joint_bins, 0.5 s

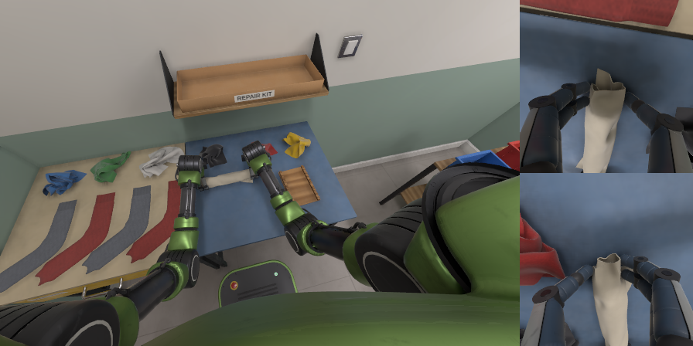R joints -15 15 86 -10 -66 -164, 598 -98 801, -6 0 -100, -100 0 6, 38, tips 0 -28 146, 12 27 147, -12 28 146. L joints -10 13 89 -9 -66 -166, 594 147 801, -7 0 -100, 100 6 -7, 45, tips 0 32 146, 12 -31 147, -12 -31 146. Torso joints 613. Base. Camera 101 -16 1604, 51 -12 -85, -23 -97 0

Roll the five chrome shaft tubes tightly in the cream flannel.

128 128 128 128 128 128 42 128 134 128 128 122 128 128 123 128 128 128 128 128 128 128 57 128 122 128 128 134 128 128 134 128 128 128 128 128
